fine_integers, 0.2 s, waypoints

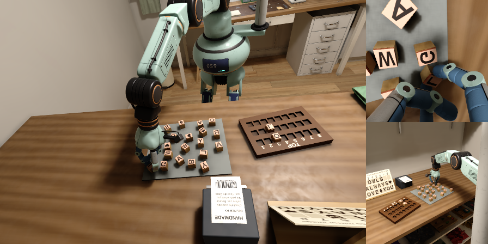R 749 -64 851, 26 -8 -96, 89 -36 27, 26, tips 0 28 102, 17 9 146, -15 7 146. Camera 1024 230 1356, -64 -35 -68, -32 93 -17
74853,-6384,85137,24122,16359,2457,2648,0,2839,10249,1651,860,14648,-1498,742,14641

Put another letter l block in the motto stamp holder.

74863,-6410,85166,24121,16359,2457,1183,0,2835,10182,761,763,14223,-677,603,14285
